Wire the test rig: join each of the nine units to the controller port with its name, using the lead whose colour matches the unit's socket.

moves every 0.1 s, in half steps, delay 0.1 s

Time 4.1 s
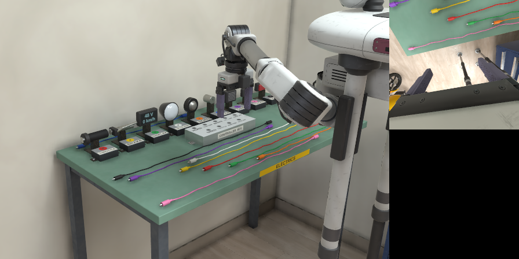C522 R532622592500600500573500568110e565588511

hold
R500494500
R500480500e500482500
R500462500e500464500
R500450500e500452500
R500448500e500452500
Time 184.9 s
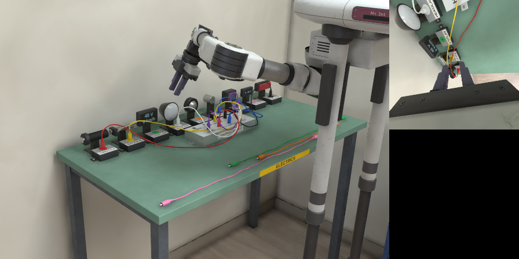C522 R483629669455589506546529416026e524578575

R573504571485572522500e494492519
R575506572487572520500e494488524
R575506572487570520500e492488526
R579506574489570520500e490498529
R582504573492570520500e490500529
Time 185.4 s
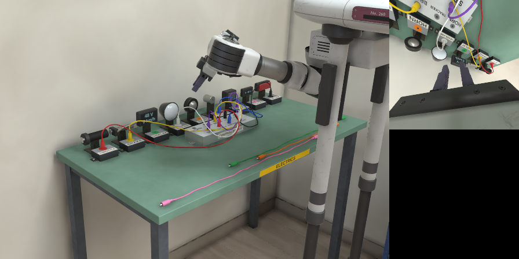C522 R502630687449582526482520404026e523575581

R586506572494570519500e488504527
R589506572496570519500e488506527
R593508570499570516500e488510527
R599506567502570515500
R603506563502570515500
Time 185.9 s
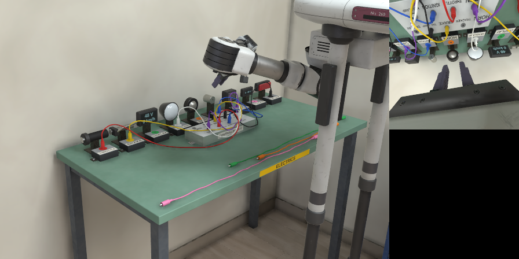C522 R525632705461576552427509432026e520576588

R608508560503570514500
R614508554505568513500
R618508547506566511500
R623508541509564508500e490512543
R629510535510564507500
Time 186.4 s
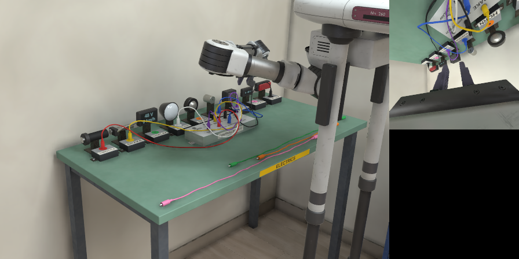C522 R553634719489571570401499486026e516580598

R633510528510560504500
R635510522510556498500
R638510516510552493500
R641510513510548490500
R642510512510544490500
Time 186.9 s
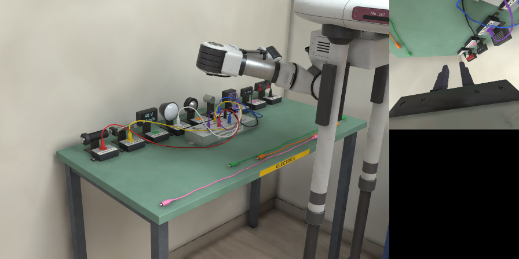C522 R588637725526564572406499535026e514584612

R642508512512540490500
R641508513512536492500
R639510518514532497500
R635516525514528499500
R631526529514524499500
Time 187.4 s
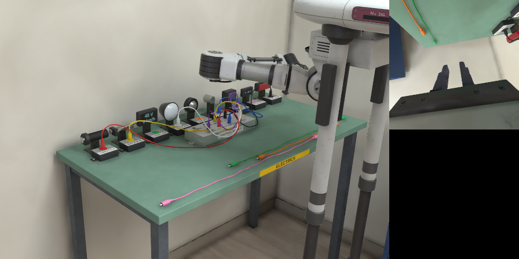C522 R623639728552554566422498563026e516596638

R622544534508518500500e557582615
R612564536500512500500e568586607
R593584535494508500500e568576588
R576596530492504503500e563564570
R556596522490502505500e554554550
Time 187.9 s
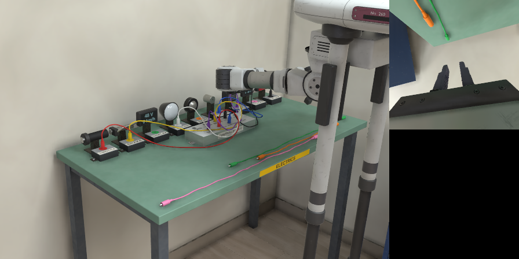C522 R652654737560553560431496573026e531615666

R539584517489500503500e544542535
R526564513e530536520
R519546509e520530511
R510524504e513520504
Re504506501
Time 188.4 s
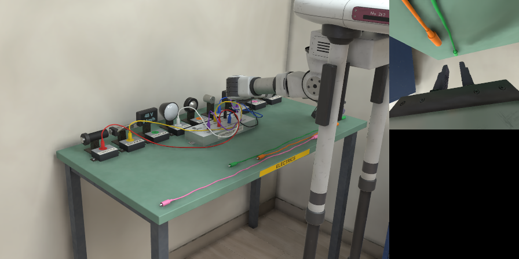C522 R661671741560557556432499573026e541626675

hold
hold
hold
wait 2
R508510512
R518520525
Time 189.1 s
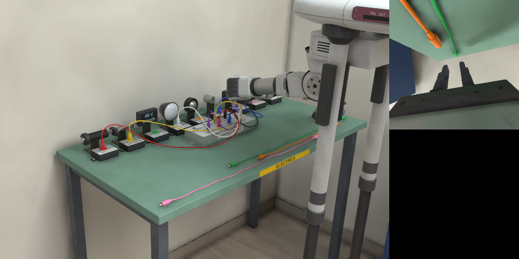C522 R661672741559557557431499573026e542627675

R525528534499500501500
R527530536
R524532530e533522517
R519532523
R513526518
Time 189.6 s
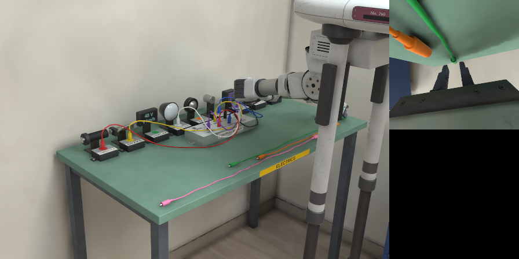C522 R667679749559558556431499573026e549630680

R509522511
R504514504
hold
hold
R500504500499500501474
hold
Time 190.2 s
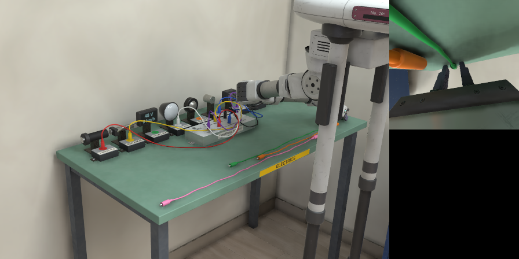C522 R668682751559557556431499573026e552633681

hold
hold
hold
R496504504500498500500
R497504503
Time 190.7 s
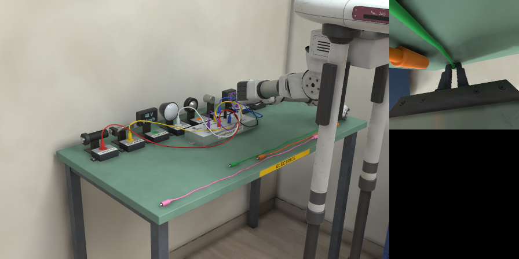C522 R669682750560558556432500573013e552633681

hold
hold
R496482504
R492458503
R482430499503498497500
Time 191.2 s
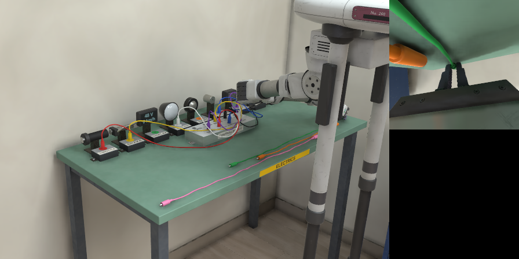C522 R668680751559558556431500573012e552632681

R464416494503496491500
R440408494495488485500e441460464
R423408491484482479500e435460453
R416414490474476475500
R416422490465472473500
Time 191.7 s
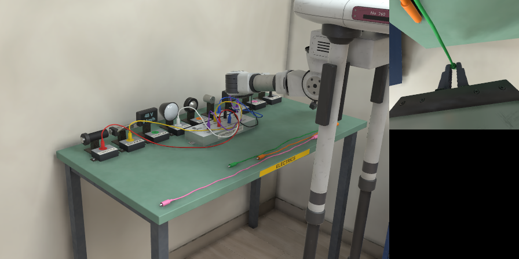C522 R657661749560554559426509567012e540622675

R415432489459470473500
R413436488458468475500
R409446489458464477500
R408456488458462480500
R403468486457462482500
